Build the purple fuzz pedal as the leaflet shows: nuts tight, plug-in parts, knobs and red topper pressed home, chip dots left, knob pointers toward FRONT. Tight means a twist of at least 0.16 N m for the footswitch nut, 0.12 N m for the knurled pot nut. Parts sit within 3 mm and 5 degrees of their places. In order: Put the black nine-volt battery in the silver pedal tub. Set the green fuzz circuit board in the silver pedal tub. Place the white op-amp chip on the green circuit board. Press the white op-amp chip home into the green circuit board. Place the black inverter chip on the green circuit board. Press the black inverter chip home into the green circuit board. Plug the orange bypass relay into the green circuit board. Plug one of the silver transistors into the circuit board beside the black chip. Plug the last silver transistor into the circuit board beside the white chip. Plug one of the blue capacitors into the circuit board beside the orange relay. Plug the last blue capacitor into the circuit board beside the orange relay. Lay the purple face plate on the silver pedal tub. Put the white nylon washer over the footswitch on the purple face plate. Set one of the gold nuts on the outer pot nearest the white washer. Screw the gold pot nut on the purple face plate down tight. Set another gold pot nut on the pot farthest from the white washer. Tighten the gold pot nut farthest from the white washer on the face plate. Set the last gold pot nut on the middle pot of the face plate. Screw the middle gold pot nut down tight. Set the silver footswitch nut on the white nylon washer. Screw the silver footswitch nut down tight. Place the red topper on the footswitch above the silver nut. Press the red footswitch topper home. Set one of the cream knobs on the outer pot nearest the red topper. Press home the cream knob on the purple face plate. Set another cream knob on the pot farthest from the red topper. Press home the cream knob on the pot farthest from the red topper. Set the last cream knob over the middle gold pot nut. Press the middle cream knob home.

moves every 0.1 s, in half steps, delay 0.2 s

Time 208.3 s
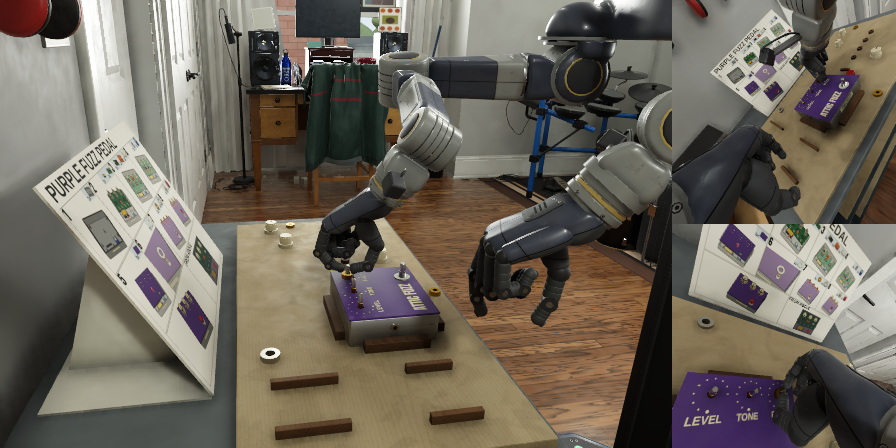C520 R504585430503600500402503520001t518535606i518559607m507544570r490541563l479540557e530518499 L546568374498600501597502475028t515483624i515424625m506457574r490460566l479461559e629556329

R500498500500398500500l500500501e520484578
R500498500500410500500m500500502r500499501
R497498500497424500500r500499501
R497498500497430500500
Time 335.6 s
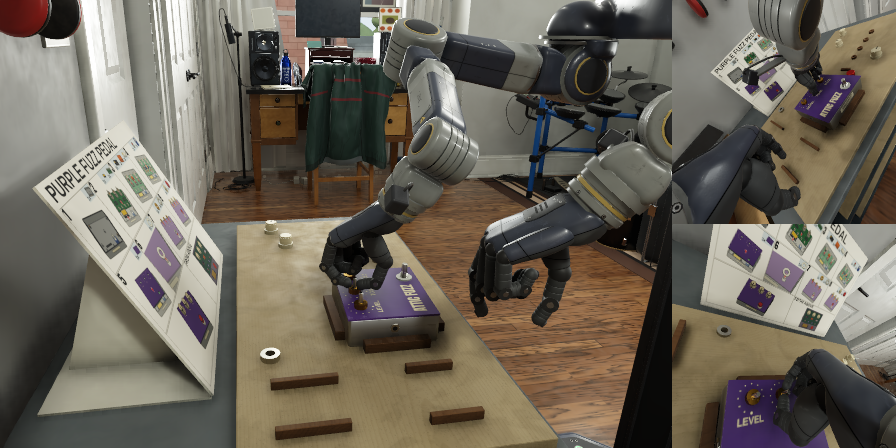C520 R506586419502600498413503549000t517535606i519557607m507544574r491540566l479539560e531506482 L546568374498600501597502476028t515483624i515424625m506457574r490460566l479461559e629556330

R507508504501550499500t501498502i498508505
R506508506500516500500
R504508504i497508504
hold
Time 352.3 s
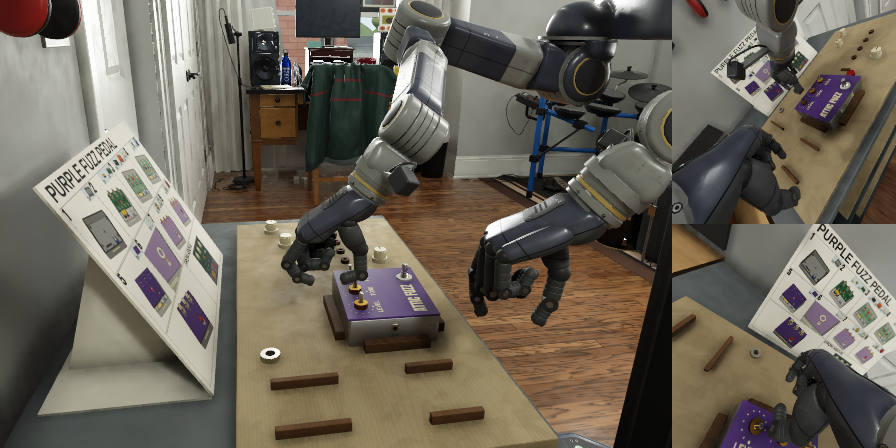C520 R494580407503600501401503489020t517523606i517571607m506544574r490541566l479539559e532500483 L546568374498600501597502476028t515483624i515424625m506457574r490460566l479461559e629556329

R455548460499464501500
R478548480499480501500
R493538496
R499520501
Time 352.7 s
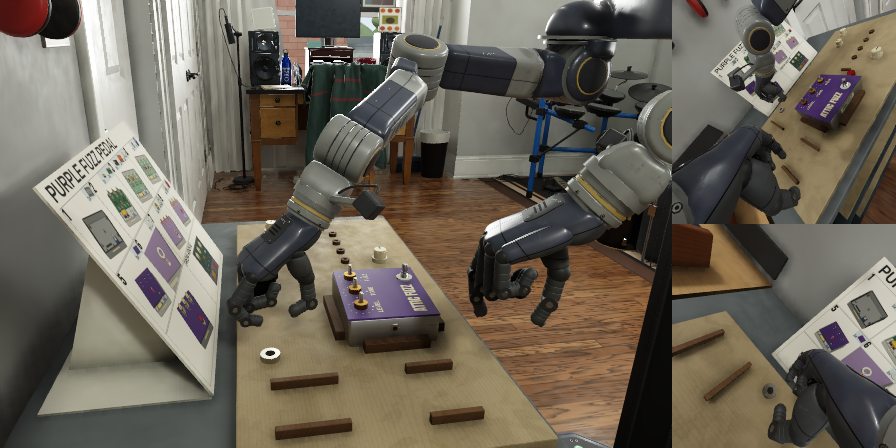C520 R480587394503600502412504452021t517522606i517571607m506544574r490541566l479539559e532513476 L546568374498600501597502476028t515483624i515424625m506457574r490460566l479461559e629556330

R501506501499500501500
hold
hold
R501504501
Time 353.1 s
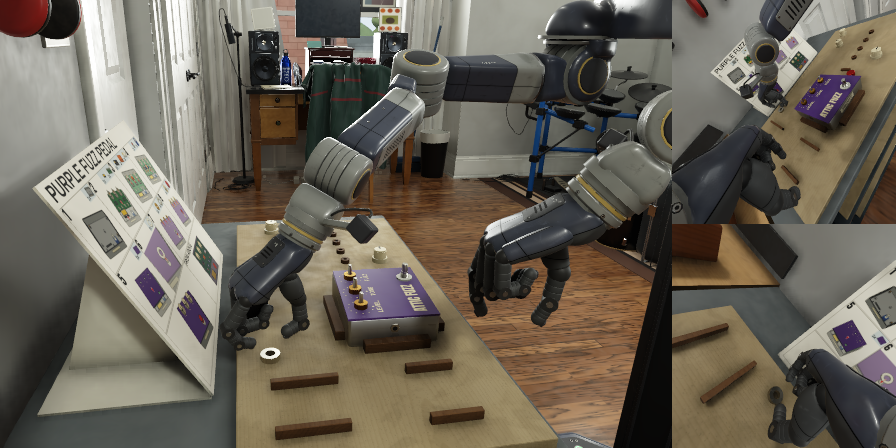C520 R478592393502600502414503449021t517522606i517571607m506544574r490541566l479539559e533518474 L546568374498600501597502476028t515483624i515424625m506457574r490460566l479461559e629556330

R503510500
R503516500
R503518503
R503516503
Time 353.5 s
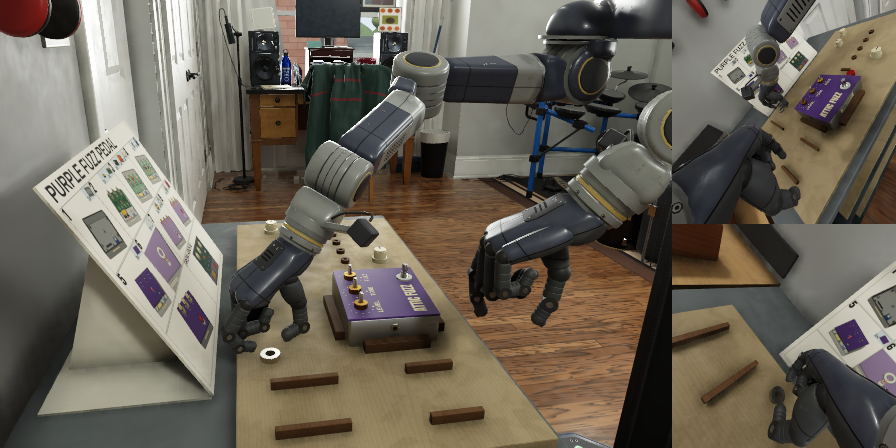C520 R479593392502600502414503449021t517522606i517571607m506544574r490541566l479539559e533519474 L546568374498600501597502476028t515483624i515424625m506457574r490460566l479461559e629556330

R501512501
R501508501
R501506501
hold
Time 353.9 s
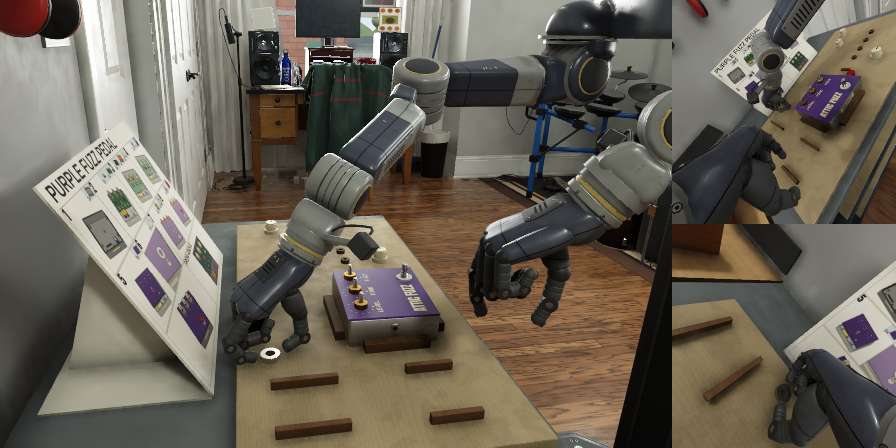C520 R479597392502600502414503449021t517522606i517571607m506544574r490541566l479539559e533521473 L546568374498600501597502476028t515483624i515424625m506457574r490460566l479461559e629556330

hold
Rt500504500i500497501
Rt500505500i500496501
hold
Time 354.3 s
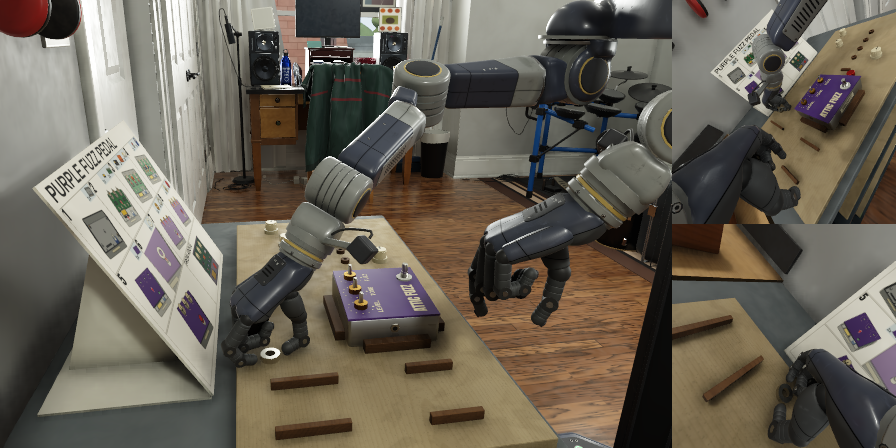C520 R478598392502600502414502449020t517522606i517571607m506544574r490541566l479539559e533522473 L546568374498600501597502476028t515483624i515424625m506457574r490460566l479461559e629556330

Ri500495500
Rt500502500
Ri501495500
Rt501502500i501495501
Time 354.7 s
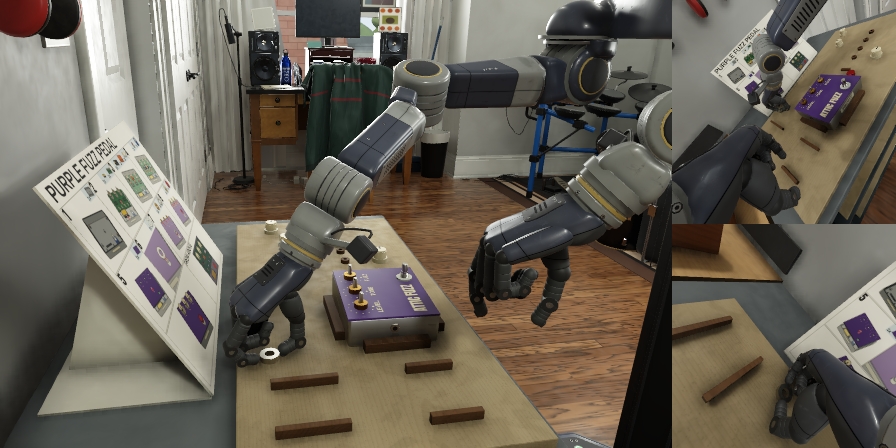C520 R478598392502600501414502449013t517527606i517567607m506544574r490541566l479539559e533522473 L546568374498600501597502476028t515483624i515424625m506457574r490460566l479461559e629556330

Rt501503500
Rt500500499i500499499
Rt500503498i500497498m500500498r500500498l500500498
Rt500506497i501494497m500500497r500500497
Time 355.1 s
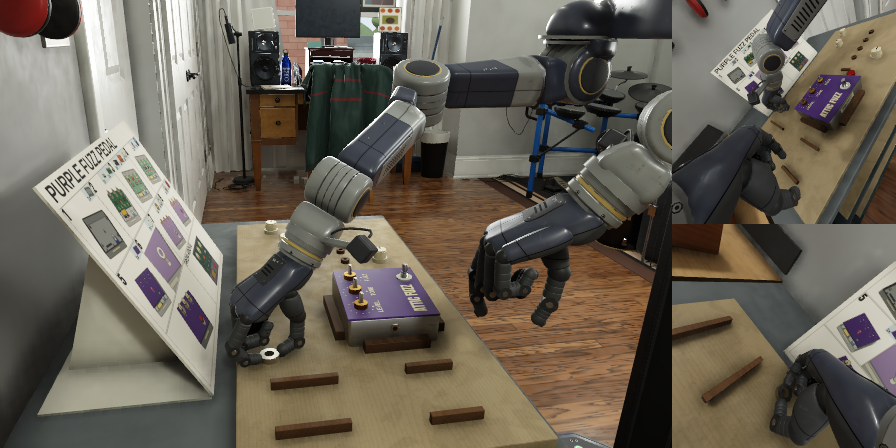C520 R478598392502600501414502449010t518529607i518564608m506544574r490541566l479539559e533522473 L546568374498600501597502476028t515483624i515424625m506457574r490460566l479461559e629556330

Rm500500497r500500497l501500497
Rt501506498i501493498m500500497r500500497
Rm500500497r500500497l501501498
Rm500500497r500500497l500500498
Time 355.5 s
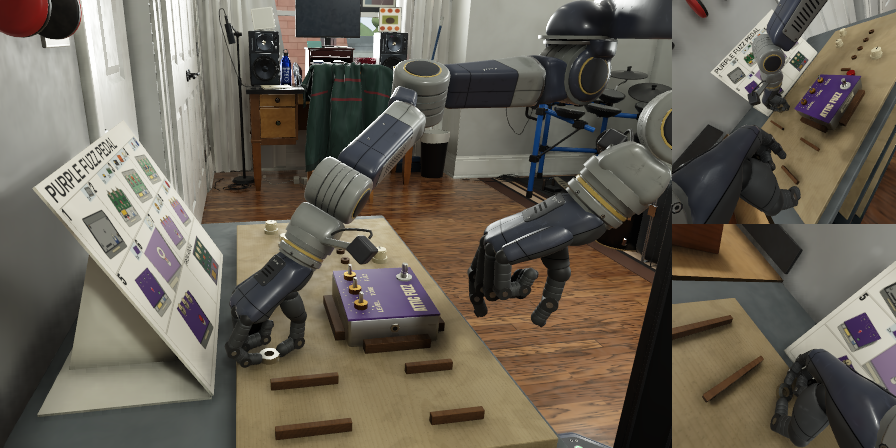C520 R478598392502600502414502449010t517530606i518564607m506544571r490540563l479539556e533522473 L546568374498600501597502476028t515483624i515424625m506457574r490460566l479461559e629556330

R503496503m500500497r500500497l500500498
R503492503
R503486503i501493497m500500497r500501497l500501498
R501480501
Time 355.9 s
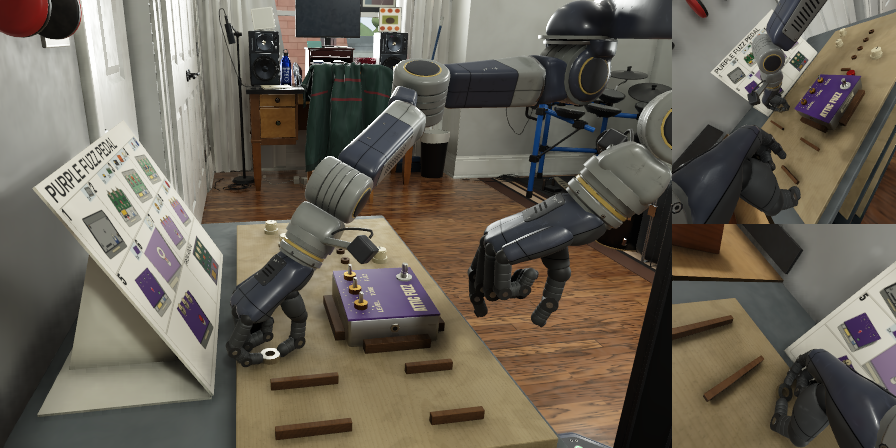C520 R479598392502600502414503449009t518530606i518564608m506544567r490540559l479540554e533522473 L546568374498600501597502476028t515483624i515424625m506457574r490460566l479461559e629556330

R501478501
R501480501m500501498r499501499l500501499e500486500
R500482503
R501486501
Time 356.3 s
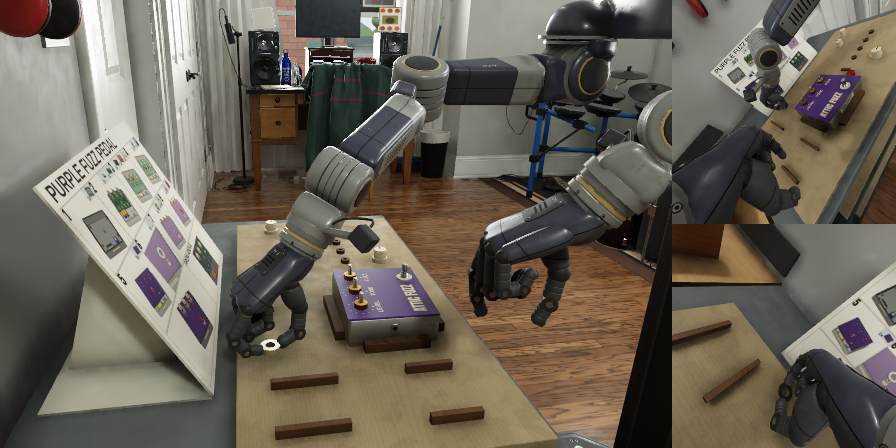C520 R479594392502600502414503449009t518530606i518564608m506544564r490541557l479541552e533520474 L546568374498600501597502476028t515483624i515424625m506457574r490460566l479461559e629556330

R503492503t500506497r500501499
hold
hold
hold
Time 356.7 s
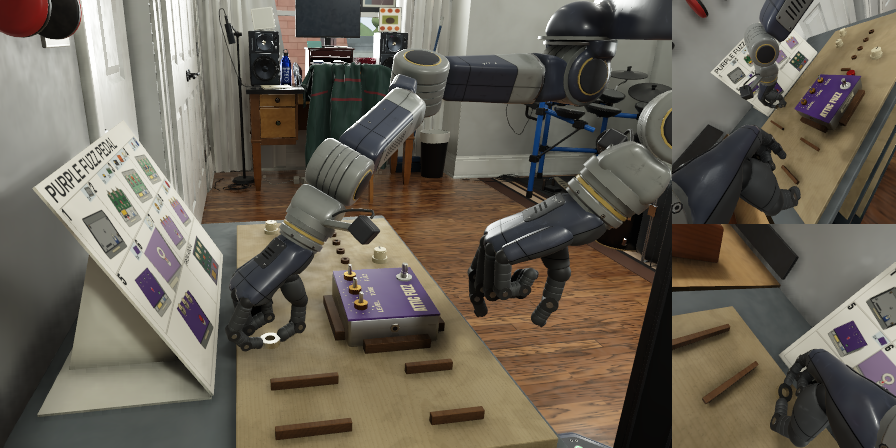C520 R479592392502600502414503449010t517530606i518564608m506545563r490542556l478542551e533518474 L546568374498600501597502476028t515483624i515424625m506457574r490460566l479461559e629556329

R507474507500494500500
R517450514500484500500
R541440533499462501500e485460573
R566446553500440500500
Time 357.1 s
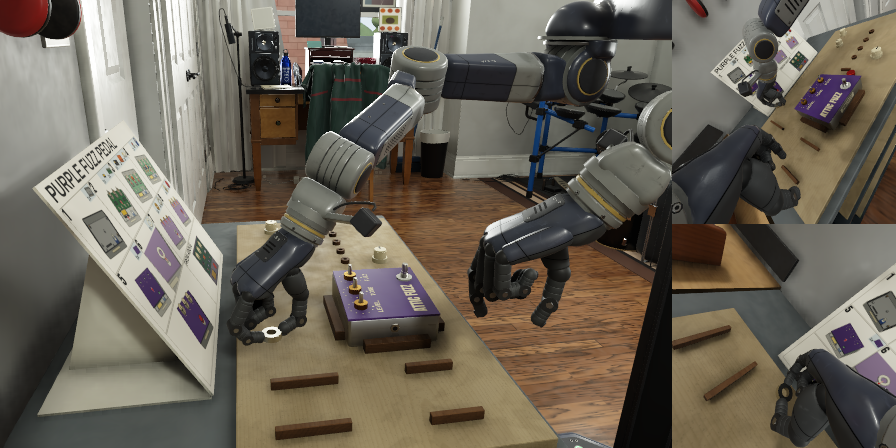C520 R479589393502600502416503446010t517530606i518564608m506545563r490543556l478542551e532516475 L546568374498600501597502476028t515483624i515424625m506457574r490460566l479461559e629556329

R578460566500428500500
R587478569499420499500
R590490569500416497500e507536599
R590496569500416497500e515542584
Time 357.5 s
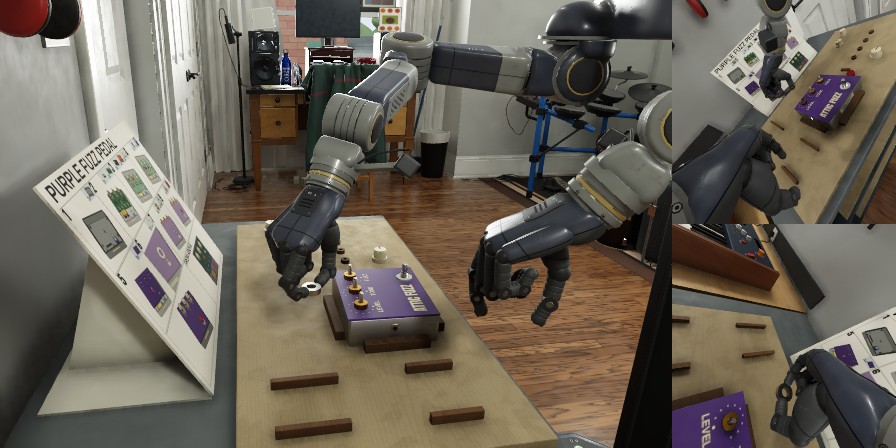C520 R493579405500600503448502415010t517530606i518564608m506545563r490543556l478542551e530510496 L546568374498600501597502476028t515483624i515424625m506457574r490460566l479461559e629556330

R590498569499416499500e518548570
R590500569500418500500e518542555
R580500562501426499500e515532538
R564502552500438497500e511526523
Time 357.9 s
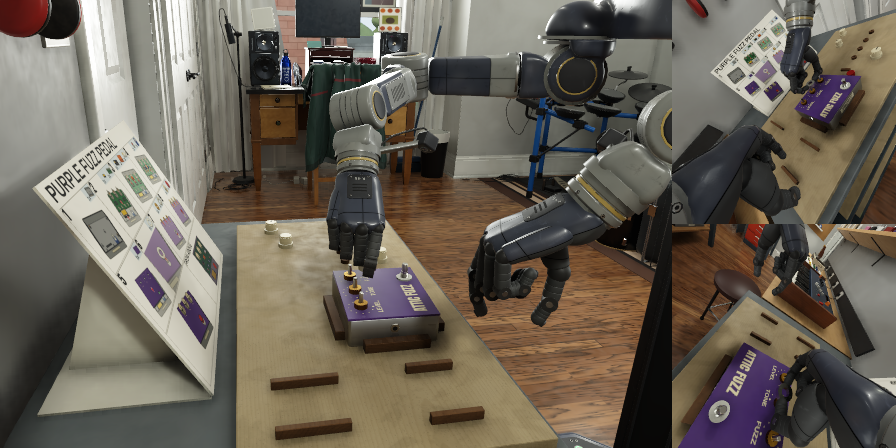C520 R512578420498600502508502400010t517530606i518564608m506545563r490543556l478542551e532518516 L546568374498600501597502476028t515483624i515424625m506457574r490460566l479461559e629556330

R545508534500458497500
R527516519501476499500
R513512507501490499500
hold
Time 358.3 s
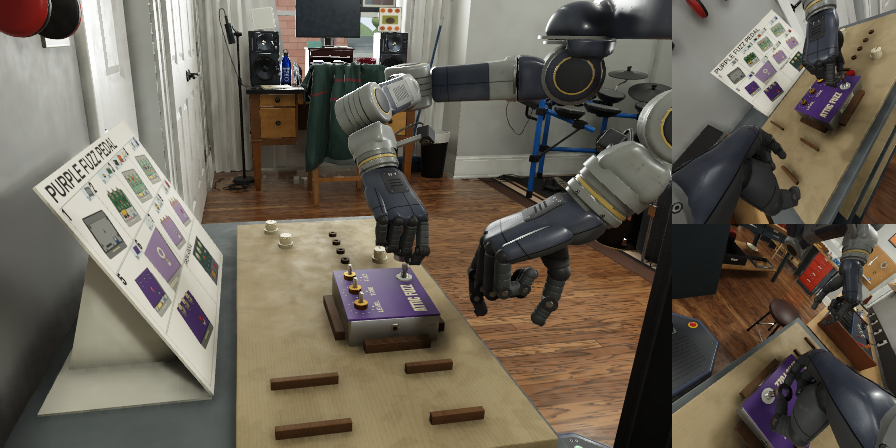C520 R524579429498600502546502411010t517530606i518564608m506545563r490543556l478542551e535524523 L546568374498600501597502476028t515483624i515424625m506457574r490460566l479461559e629556330

R501500501
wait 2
R501504501
R500510503
R500516503
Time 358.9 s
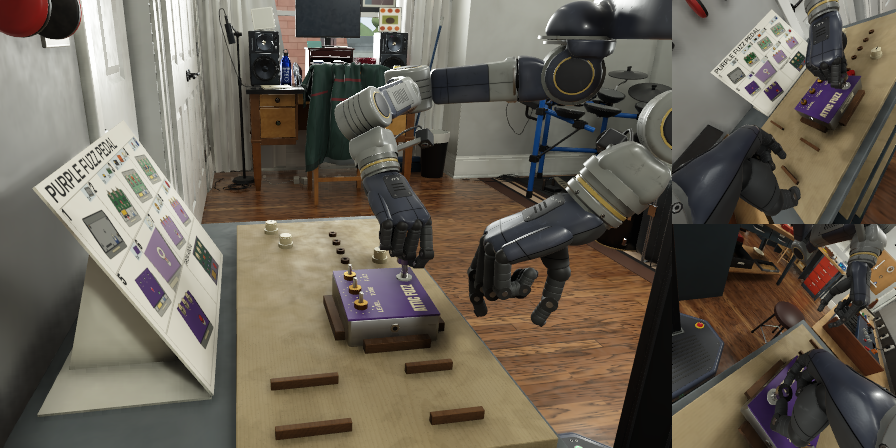C520 R525580430498600502548503412010t517530606i518564608m506545563r490543556l478542551e535525523 L546568374498600501597502476028t515483624i515424625m506457574r490460566l479461559e629556330

R503520503
R504518501
R501512501
R501508501
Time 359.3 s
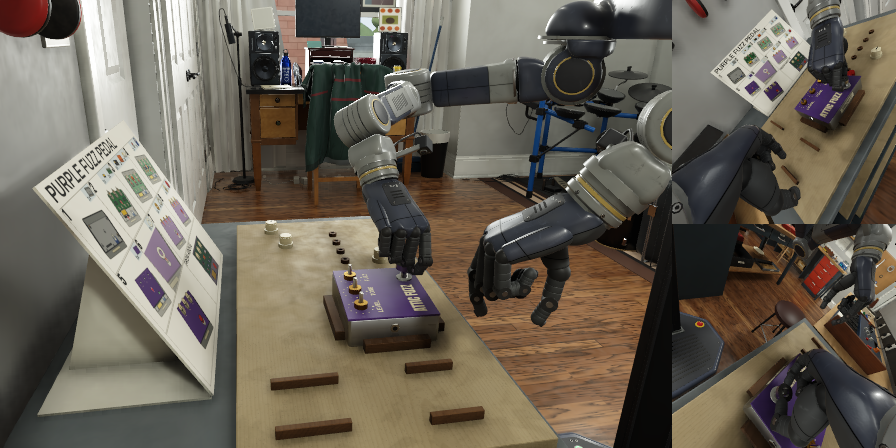C520 R525584430498600502548503412010t517530606i518564608m506545563r490543556l478542551e536527523 L546568374498600501597502476028t515483624i515424625m506457574r490460566l479461559e629556330

R501504501
R501502501
hold
hold
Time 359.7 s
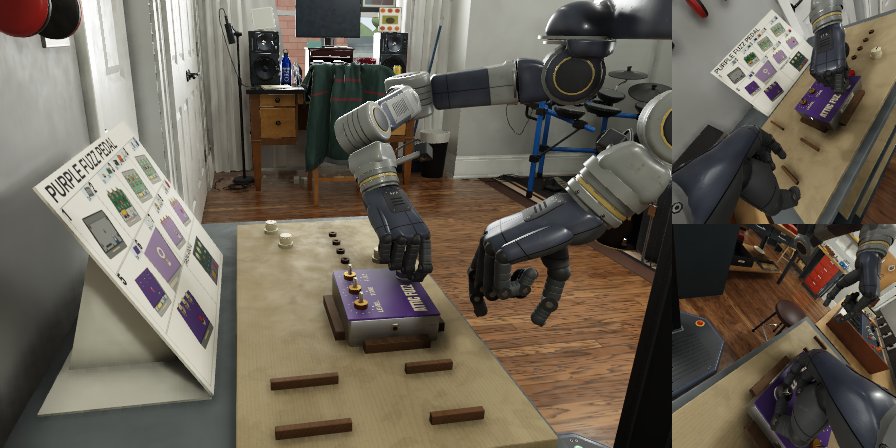C520 R525586430498600502548503412010t517530606i518564607m506545563r490543556l478542551e536528523 L546568374498600501597502476028t515483624i515424625m506457574r490460566l479461559e629556330

R500502503500540500500e508486526
R500500503500580500500e512454544
R500500503500584500500e508436534
R500500503499570499500
R500500503500562500500e499432499
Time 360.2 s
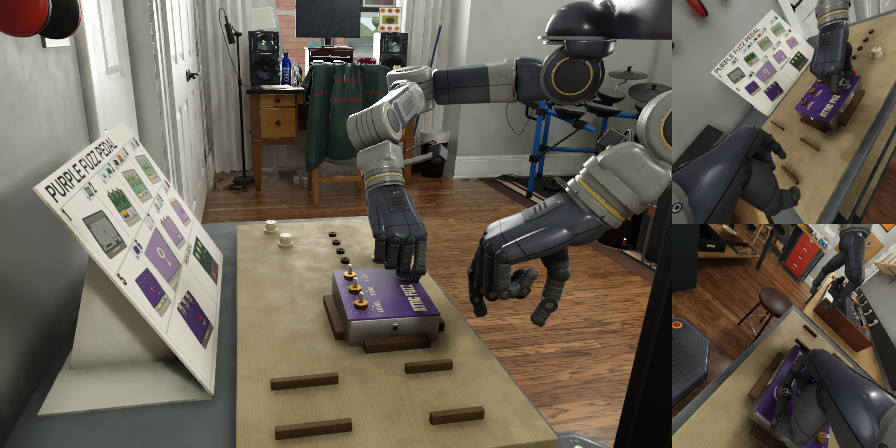C520 R525586430499600503521503402010t517530606i518564607m506545563r490543556l478542551e537524528 L546568374498600501597502476028t515483624i515424625m506457574r490460566l479461559e629556330

R500500503500560500500
R501500504500560500500
R501500504500560500500
R503500503500562500500e490512484
